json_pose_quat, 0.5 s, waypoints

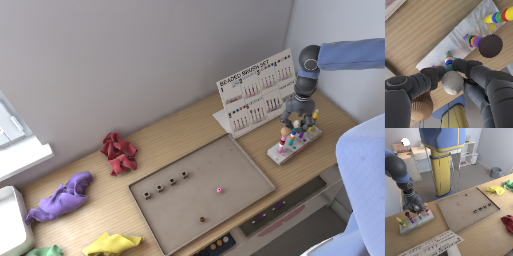R 542 -605 169, -2 -2 -100, -76 -65 3, 7, tips 0 -15 176, 15 14 178, -15 16 178. Base. Camera 133 215 1258, 50 -36 -79, -64 -77 -6
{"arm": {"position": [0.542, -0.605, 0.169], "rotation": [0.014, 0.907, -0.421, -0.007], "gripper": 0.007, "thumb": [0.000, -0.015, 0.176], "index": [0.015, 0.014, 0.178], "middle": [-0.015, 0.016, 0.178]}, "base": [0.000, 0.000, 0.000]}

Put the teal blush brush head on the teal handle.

{"arm": {"position": [0.540, -0.606, 0.159], "rotation": [-0.001, 0.907, -0.421, 0.003], "gripper": 0.000, "thumb": [0.000, -0.008, 0.173], "index": [0.015, 0.010, 0.176], "middle": [-0.015, 0.010, 0.176]}}
